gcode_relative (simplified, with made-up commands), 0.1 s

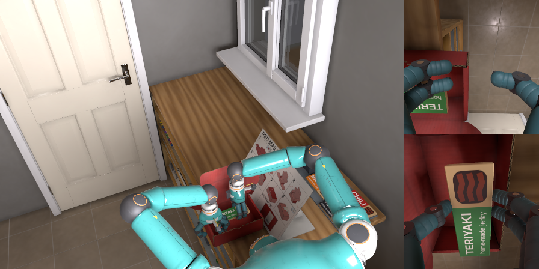R 464 -8 118, 1 1 -100, -100 -5 -1, 47, tips 0 -32 145, 12 31 146, -12 32 146. L 384 129 130, 1 0 -100, -4 100 0, 42, tips 0 30 129, 12 -29 131, -12 -29 131. Base. Camera -496 341 1389, 75 -18 -64, -30 -95 -8

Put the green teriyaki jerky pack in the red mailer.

T1 G91 G1 X4.2 Y-0.4 Z-12.2 A0.0 B0.0 C0.0 S32.2
T2 G91 G1 X0.0 Y0.0 Z0.0 A0.0 B0.0 C0.0 S41.9
